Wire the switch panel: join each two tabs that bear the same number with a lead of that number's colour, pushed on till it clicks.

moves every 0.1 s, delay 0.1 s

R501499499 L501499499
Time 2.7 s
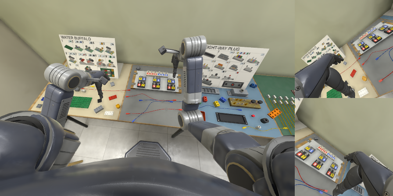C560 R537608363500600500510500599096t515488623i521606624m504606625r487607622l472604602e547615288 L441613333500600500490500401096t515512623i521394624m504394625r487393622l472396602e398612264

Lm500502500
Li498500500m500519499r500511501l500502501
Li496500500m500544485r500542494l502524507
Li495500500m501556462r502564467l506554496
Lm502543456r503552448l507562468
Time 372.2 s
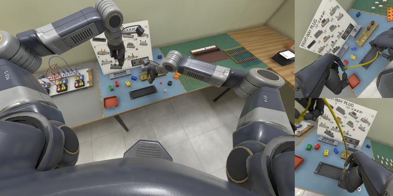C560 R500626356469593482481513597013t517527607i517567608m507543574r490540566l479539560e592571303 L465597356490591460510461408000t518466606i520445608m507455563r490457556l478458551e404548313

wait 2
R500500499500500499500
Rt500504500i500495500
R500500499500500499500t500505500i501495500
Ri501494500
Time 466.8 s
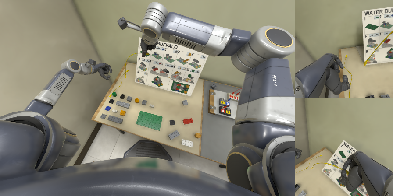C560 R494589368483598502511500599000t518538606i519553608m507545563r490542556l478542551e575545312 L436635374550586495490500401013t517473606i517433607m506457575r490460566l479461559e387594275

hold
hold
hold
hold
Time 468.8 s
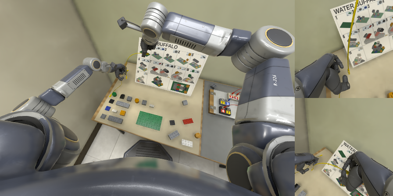C560 R494589368483598502511500599000t518538606i519553608m507545563r490543556l478542551e575545312 L461640374535593489467501405013t517473606i517433607m506457575r490460566l479461559e392592289

L506500497
hold
hold
hold
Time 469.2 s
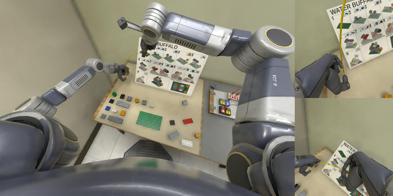C560 R494589368483598502511500599000t518538606i519553608m507545563r490543556l478542551e575545312 L463640373535593489467501405013t517473606i517433607m506457575r490460566l479461559e392592289

L501500498499500499500
L501500498497501499500
L501500498496501499500
L501500497497501499500
hold
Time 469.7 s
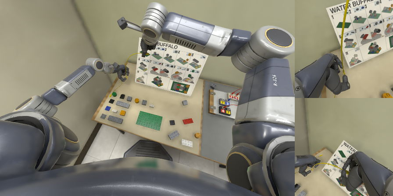C560 R494589368483598502511500599000t518538606i519553608m507545563r490543556l478542551e575545312 L463641373536592484466497406013t517473606i517433607m506457575r490460566l479461559e393592290

hold
Lt500496500i500504500
hold
Lt500496500i500504500
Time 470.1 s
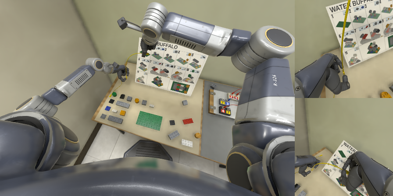C560 R494589368483598502511500599000t518538606i519553608m507545563r490543556l478542551e575545312 L463641372536592484466497406010t517471606i517435607m506457575r490460566l479461559e393592290

Lt500497500i500505500
hold
Lt500498500i500505500
Lt500498500i500505500
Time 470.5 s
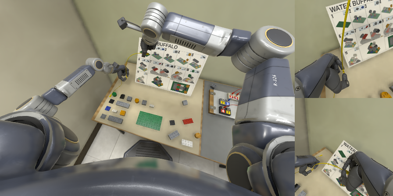C560 R494589368483598502511500599000t518538606i519553608m507545563r490543556l478542551e575545312 L463641372536592484466497406003t517467606i518440608m506457575r490460566l479461559e393592290

Lt500498500i500505500
Lt500497500i500505500
Lt500501499i500501499
Rt500503499 Lt501498499i501503498m500500498r500500499l500500499
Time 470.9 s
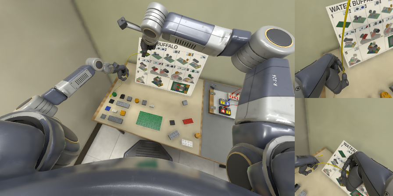C560 R494589368483598502511500599000t518538606i519553608m507545563r490543556l478542551e575545312 L463641372536592484466497406000t517466607i518444609m506457575r490460566l479461559e393592290

L501499499t501497498i501504497m500500497r501500497l500500497
Li501503498m500500497l501500497
Lt500495498i500504498m500500497r500500497
Lm500500497r500500497l501499497
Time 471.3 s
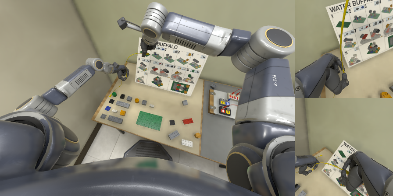C560 R494589368483598502511500599000t518538606i519553608m507545563r490543556l478542551e575545312 L463641372536592484466497406000t518465606i519444608m506457571r490460563l479461557e393592290

Lm500500497
Li501505498m500500497r500500497
Rt500504498i502493495 Lt501495498i501506497m500500497r500500497l500500498
R502501499500500502500t500505498i502492495 L500496499t501494497i501507496m500500497l500500498
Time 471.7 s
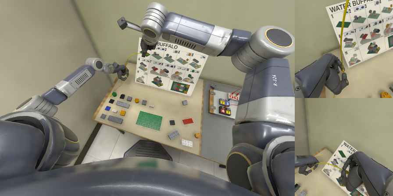C560 R494589368483598502511500599000t518538606i519553608m507545563r490543556l478542551e575545312 L463641372536592484466497406000t517465606i519444608m506456568r490460560l479460554e393592290

R503504499501500504500 L499494499500499501500t501493497m500500497r500499498
R505507499501500506500 L498490499500499502500i502507496m500500497l500499498
R506510498501500508500t500506497 L497486499500500503500m500499498r499499499
R507514498501500511500 L495482499500500503500
